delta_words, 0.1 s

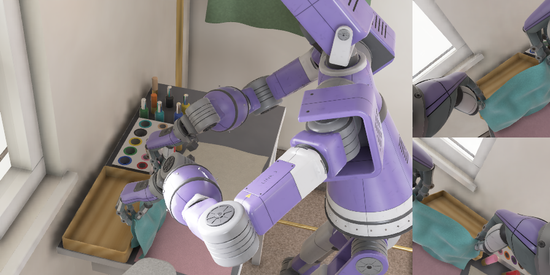R -77 1154 1284, -3 100 1, -97 -3 25, 0, tips 16 39 126, 23 51 126, 4 50 125, -13 47 122. L -118 1155 1106, -3 100 1, 97 3 -26, 0, tips 15 -49 122, 21 -62 125, 4 -66 125, -12 -60 122. Base. Camera 1281, 3 63 78, 100 -4 0

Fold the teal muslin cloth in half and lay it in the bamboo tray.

R left 18 down 12 away 5 tipleft 2t500521492i497488495m500495497r500501500 L left 17 down 12 away 4 tipleft 2t503492497i499508497m500501500r500500500 B500500500
